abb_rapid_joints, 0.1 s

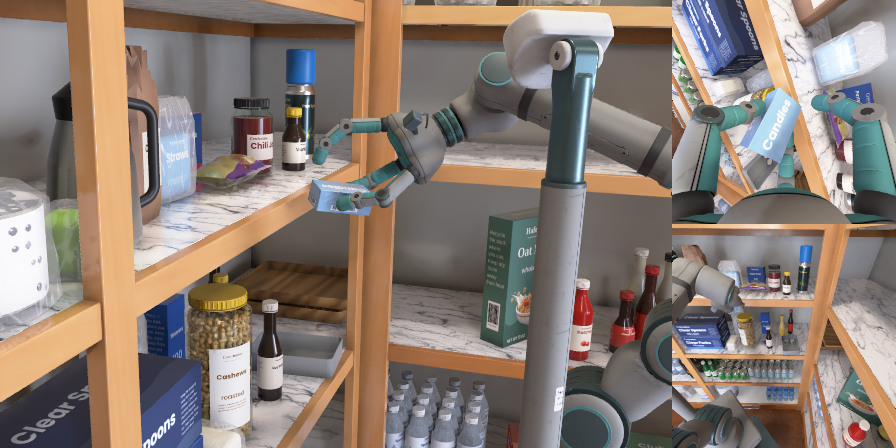R joints -35 -39 -1 108 31 58 27, 312 288 465, 36 80 -49, 89 -14 43, 64, tips 0 -40 179, 46 27 179, -25 20 182. Camera -674 841 667, 85 -47 -23, -48 -88 2
MoveAbsJ [-35.4,-38.8,-0.8,108.4,31.1,58.4,26.9], vmax, fine, tool0;
g_MoveTo 63.6;
Set_thumb [0.0,-39.7,179.5];
Set_index [45.8,26.8,178.9];
Set_middle [-24.8,20.4,181.9];

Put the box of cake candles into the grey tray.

MoveAbsJ [-28.9,-41.2,0.6,112.7,31.2,56.0,25.3], vmax, fine, tool0;
g_MoveTo 48.8;
Set_thumb [0.0,-28.3,175.8];
Set_index [45.5,26.7,178.9];
Set_middle [-16.2,7.9,177.0];
